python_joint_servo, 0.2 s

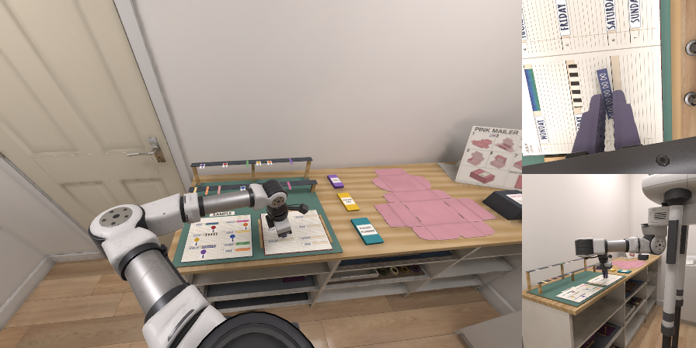R joints -53 91 98 127 92 71 8, 623 -115 893, 3 -21 -98, -99 -15 0, 10. Torso joints 674. Base. Camera 255 -6 1477, 78 -5 -63, -7 -100 0
arm.servo_j([-0.926, 1.583, 1.703, 2.218, 1.614, 1.245, 0.135])
arm.gripper.move(0.010)
torso.move(0.674)
base.move(0.000, 0.000, 0.000)

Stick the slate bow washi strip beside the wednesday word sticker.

arm.servo_j([-0.911, 1.565, 1.734, 2.218, 1.617, 1.238, 0.242])
arm.gripper.move(0.007)
